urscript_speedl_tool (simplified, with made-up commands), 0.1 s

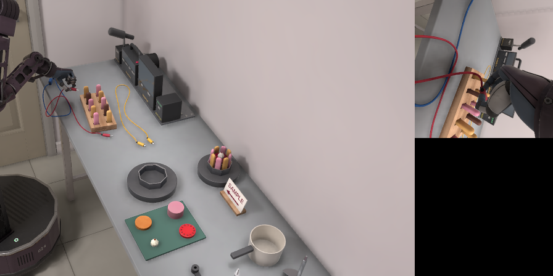R -424 1202 1655, 65 68 -33, 31 16 94, 3, tips 14 27 90, 15 48 92, 5 38 53, -9 36 47, -18 35 43. Base. Camera 1295, 7 64 76, 99 -11 0

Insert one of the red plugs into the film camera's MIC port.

speedl(in_tool([0.045, 0.218, -0.076, -0.26, -0.10, -0.49]), a=5)
rq_move(255)
set_thumb([0.008, 0.018, -0.009])
set_index([0.010, -0.010, -0.011])
set_middle([0.000, 0.000, 0.000])
set_ring([0.000, 0.000, 0.000])
set_little([0.000, 0.000, 0.000])
set_base([0.000, 0.000, 0.00])
